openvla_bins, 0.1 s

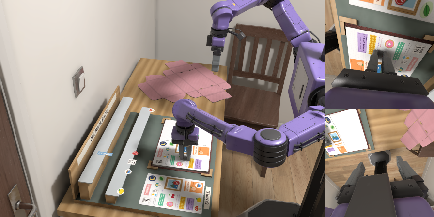R 222 -190 1450, -2 84 55, 18 -54 82, 94. L 87 181 1325, 4 84 54, -98 -6 17, 16. Base. Camera 919, 2 -84 -55

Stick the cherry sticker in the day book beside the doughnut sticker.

128 128 128 128 128 128 255 128 126 127 128 128 128 43 128 128 128
